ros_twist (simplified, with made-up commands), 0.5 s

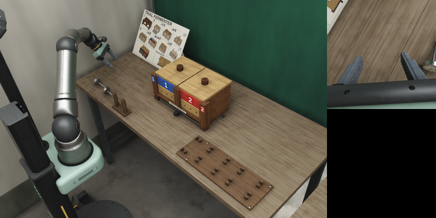R 554 412 137, 38 -43 -82, -84 -54 -10, 69. Base. Camera -271 -1111 1234, 45 60 -66, 74 -66 -9

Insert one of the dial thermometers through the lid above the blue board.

twist: {linear: {x: -0.166, y: 0.098, z: -0.098}, angular: {x: 0.15, y: 0.23, z: -0.58}}
gripper: {position: 0.075}
cmd_vel: {linear: {x: 0.000, y: 0.000}, angular: {z: 0.000}}
